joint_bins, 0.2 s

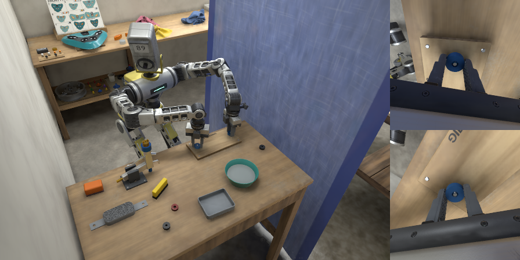R joints 105 20 -96 76 -76 93 -73, 507 -79 862, 0 0 -100, 78 62 0, 30. L joints 114 15 -119 60 -59 84 -75, 558 118 862, 0 0 -100, 92 -39 0, 31. Torso joints 227. Base. Camera 1224 -797 1801, -55 54 -64, 70 72 1

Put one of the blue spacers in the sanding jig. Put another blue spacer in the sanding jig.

125 129 127 130 126 125 129 46 125 129 127 130 126 124 129 3 128 128 128 128
